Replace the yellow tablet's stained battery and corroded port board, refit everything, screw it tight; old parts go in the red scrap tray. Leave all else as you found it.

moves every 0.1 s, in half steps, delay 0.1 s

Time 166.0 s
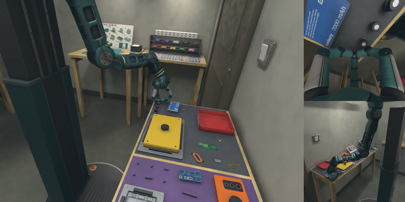C529 R518615459500600500402500520011t500487636i512507636m488507636e451545420

Rt500504497i491495493m509494493
Rt500504498i492496495m508495495
Rt500501499i497499498m503498498
Rt500499500i501500500m499500500
Rt500499500
Rt500498500i502501500m498501500
Rt500497500i502501500m498501500
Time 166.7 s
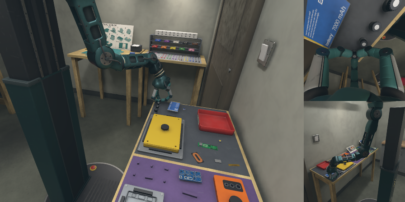C529 R518615459500600500402500520014t500485636i514508636m487508636e451545420

Rt500494500i505503500m494503500
Rt500489501i510506500m490506500
Rt500487500i511506500m488507500
Rt500491500i508505501m492505500
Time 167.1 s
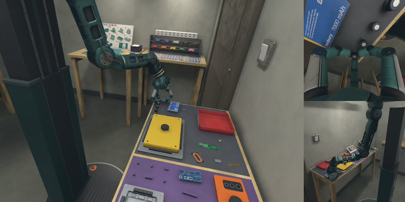C529 R518615459500600500402500520035t500474637i522513636m478513636e451545420

Rt500495500
Rt500499500
hold
R500498500
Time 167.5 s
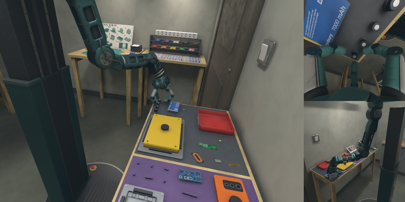C529 R518615459500600500402500520044t500469636i526515637m474515636e451545420

R500494500
R500482500
R501468496
R501450477498504500500
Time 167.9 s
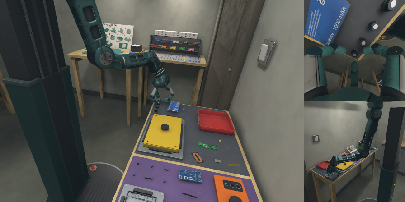C529 R518610458500600500402500520044t500469636i526515637m474515636e450545419

R501442451498510500500
R501458420500518502500
R502484399500522502500
R503498387500524500500
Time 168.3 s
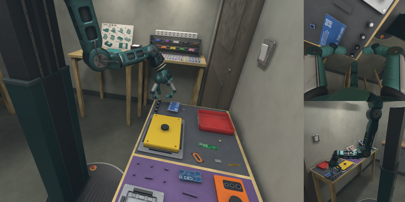C529 R518603441500600500405499533044t500469636i526515637m474515636e446547413

R503500387500524500500
R503500387498526500500
R504500388498524498500
R504500388498524498500
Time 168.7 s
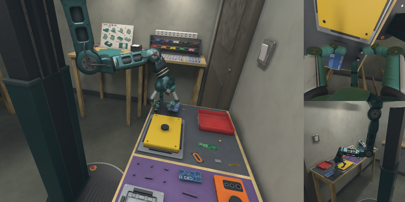C529 R519603417500600501413500549044t500469636i526515637m474515636e440547408

R502502389498524500500
R504500388498524500500
R503500395498524500500
R504504415498518500500
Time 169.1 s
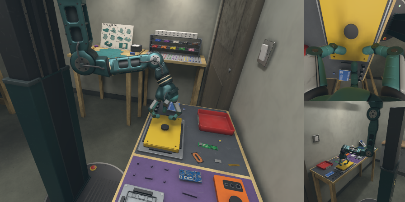C529 R519603397499600501421499562044t500469636i526515637m474515636e440548407

R502506444498512498500
R502506473
R500502492
hold
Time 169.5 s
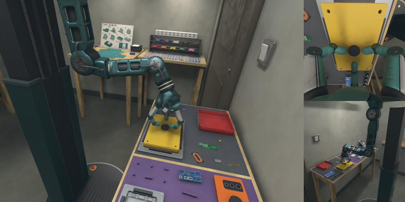C529 R520604389500600500425500566044t500469636i526515637m474515636e440547406

R500500502500500500500
R500502500
R502514500
R502528500
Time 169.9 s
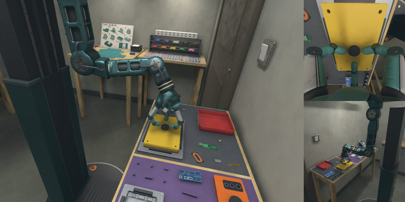C529 R520606389500600500425500566044t500469636i526515637m474515636e441547406

R500530500
R500524500
hold
R500504500
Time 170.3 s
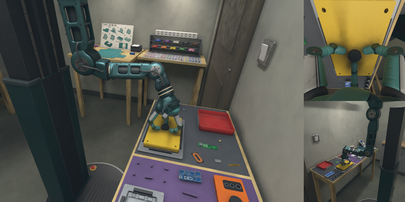C529 R520610389500600500425500566044t500469636i526515637m474515636e441547406

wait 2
Rt500506500i496497500m504498500
hold
Rt500505500i495497500m504498500
Rt500503500i495497500m504498500
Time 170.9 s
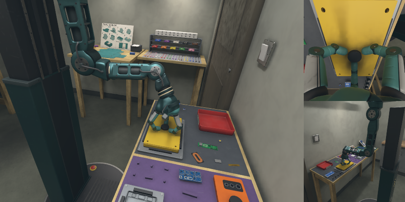C529 R520610389500600500425500566035t500475636i522513637m477513636e441547406

Rt500502500i495497500m504498500
Rt500502500i498499500m504498500
Rt500498500i499499499m501500499
Rt500503497i493496495m507496495
Rt500508495i487492491m513493492
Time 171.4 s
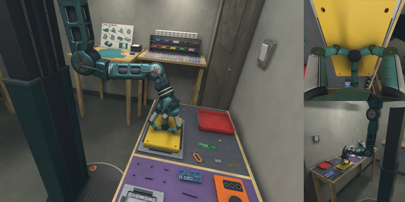C529 R520610389500600500425500566031t500476636i520511637m479512636e441547406

hold
R500496500
R500488500m512493493
R500478500
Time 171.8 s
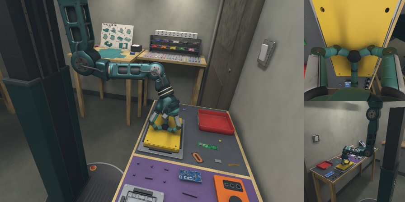C529 R520609389500600500425500566028t500477635i519511636m480511636e441547406

R500464500t500507496i488493492m512493492
R500464498500502500500t500508496i487493492m513493492
R499474496500506500500t500509495i486492491m514492491
R495488485500516502500t500510494i484491489m516491489
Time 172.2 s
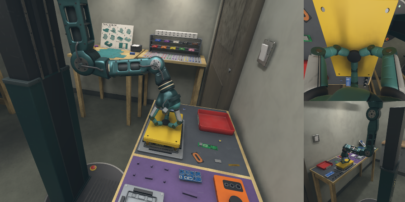C529 R520603389500600500426500567028t500478635i518511636m480511636e441547406

R488496472500528502500
R483500463500536500500
R483500461500538500500
R481500461498538500500
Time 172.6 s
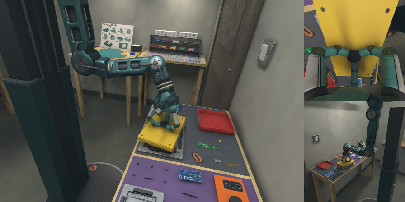C529 R517603382500600501444499583027t500478635i518511635m480511635e441547406

R483498461498538500500
R483498463500538500500
R483498461500538500500
R483500461498538500500
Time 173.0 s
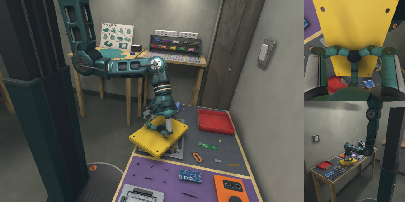C529 R513603373500600500472500596027t500478635i518511635m480511635e443547405

R483500461498538500500
R483500461500538500500
R483498461500538500500
R483498461500538502500
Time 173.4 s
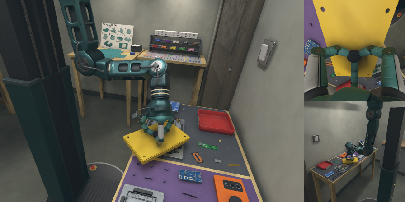C529 R509603366500600500496500600027t500478635i518511635m480511635e446547403

R481500461500538502500
R482500463500538500500
R483498463498538500500
R483498461498538500500
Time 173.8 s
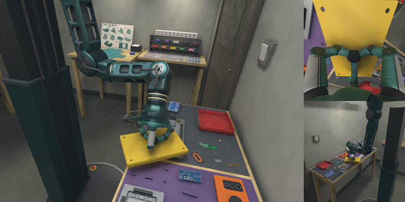C529 R506603358500600500523500597027t500478635i518511635m480511635e449546401

R483500461500540500500
R483500461500538500500
R483498461500538502500
R483502461498538502500
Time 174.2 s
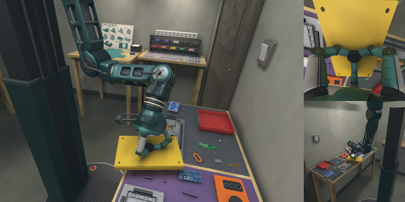C529 R502603349500600500550500587027t500478635i518511635m480511635e453545397

R483510463498538500500
R486524472500528500500
R493538485500514500500
R497536497
